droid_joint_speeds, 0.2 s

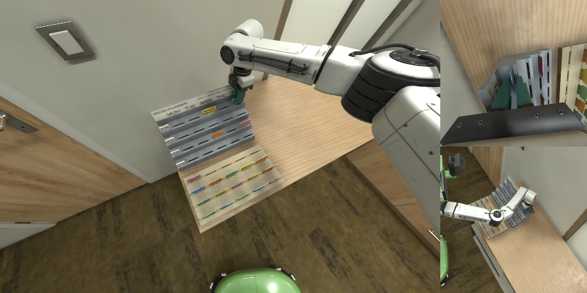R joints 22 80 -97 70 83 -80 -62, 973 77 144, 0 0 -100, -93 -36 0, 16. Torso joints 521. Base. Head -4 62. Camera 507 190 595, 47 -4 -88, -8 -100 0

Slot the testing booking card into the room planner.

[0.14, 0.17, 0.11, 0.49, 0.07, -0.20, 0.32, 0.83, 0.000, 0.000, 0.000, 0.00, 0.00, 0.00]
